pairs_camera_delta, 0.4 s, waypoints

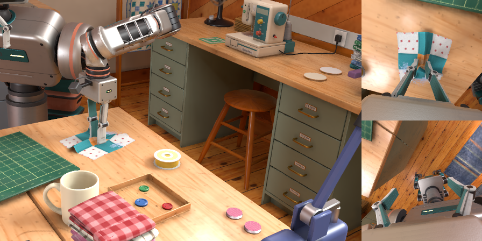R -611 -233 1506, -7 91 41, -98 -13 12, 144. L -235 43 1377, -7 91 40, -70 -33 63, 23. Camera 630, 7 -91 -40

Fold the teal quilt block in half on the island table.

R: position x=+0 y=+0 z=+0 grip=+1 | L: position x=-1 y=+6 z=+0 rotation rx=+0.1 ry=+0.1 rz=-0.3 grip=-16
